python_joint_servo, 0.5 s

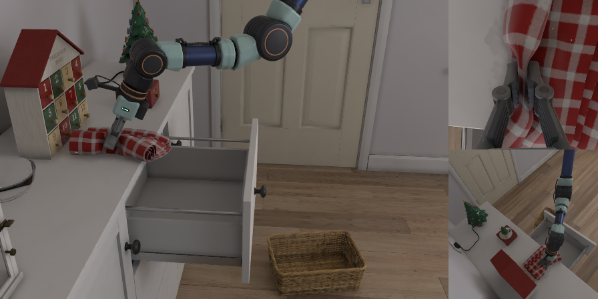R joints -30 31 64 -11 -69 24, 554 273 833, 45 6 -89, 13 -99 0, 7. Torso joints 379. Base. Camera 174 1260 1329, 9 -89 -45, -100 -10 0
arm.servo_j([-0.523, 0.533, 1.113, -0.185, -1.208, 0.419])
arm.gripper.move(0.007)
torso.move(0.379)
base.move(0.000, 0.000, 0.000)

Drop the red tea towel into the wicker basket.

arm.servo_j([-0.445, 0.392, 1.329, -0.149, -1.269, 0.326])
arm.gripper.move(0.005)
